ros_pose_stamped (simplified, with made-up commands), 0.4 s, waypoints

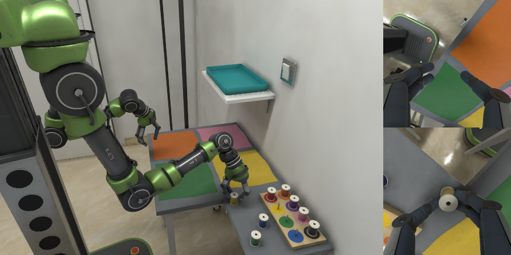R 545 -217 43, 0 0 -100, -53 85 0, 23, tips 0 -20 145, 12 20 147, -12 20 146. L 328 191 132, 0 0 -100, 94 34 0, 46, tips 0 32 146, 12 -31 147, -12 -31 147. Base. Camera 106 -830 777, 34 80 -50, 91 -41 -3
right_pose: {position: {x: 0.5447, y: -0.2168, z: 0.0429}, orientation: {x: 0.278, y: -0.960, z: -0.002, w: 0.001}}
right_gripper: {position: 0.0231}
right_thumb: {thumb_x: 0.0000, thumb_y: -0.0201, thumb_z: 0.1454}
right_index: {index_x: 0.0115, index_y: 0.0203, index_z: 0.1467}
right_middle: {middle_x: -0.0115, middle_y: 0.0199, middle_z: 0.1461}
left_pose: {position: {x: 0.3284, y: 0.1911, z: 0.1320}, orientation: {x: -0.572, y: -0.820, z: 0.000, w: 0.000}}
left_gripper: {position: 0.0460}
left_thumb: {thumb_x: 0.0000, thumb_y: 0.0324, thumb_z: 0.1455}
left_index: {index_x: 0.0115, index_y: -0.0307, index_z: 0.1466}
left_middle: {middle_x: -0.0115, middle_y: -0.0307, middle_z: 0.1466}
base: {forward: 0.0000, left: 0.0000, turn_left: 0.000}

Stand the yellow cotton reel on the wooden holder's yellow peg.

right_pose: {position: {x: 0.5502, y: -0.2216, z: 0.1139}, orientation: {x: 0.278, y: -0.960, z: -0.002, w: 0.001}}
right_gripper: {position: 0.0084}
right_thumb: {thumb_x: 0.0000, thumb_y: -0.0121, thumb_z: 0.1424}
right_index: {index_x: 0.0115, index_y: 0.0124, index_z: 0.1447}
right_middle: {middle_x: -0.0115, middle_y: 0.0140, middle_z: 0.1443}
left_pose: {position: {x: 0.3282, y: 0.1910, z: 0.1320}, orientation: {x: -0.572, y: -0.820, z: -0.001, w: 0.000}}
left_gripper: {position: 0.0466}
left_thumb: {thumb_x: 0.0000, thumb_y: 0.0327, thumb_z: 0.1455}
left_index: {index_x: 0.0115, index_y: -0.0313, index_z: 0.1465}
left_middle: {middle_x: -0.0115, middle_y: -0.0313, middle_z: 0.1465}
base: {forward: 0.0001, left: 0.0000, turn_left: 0.000}
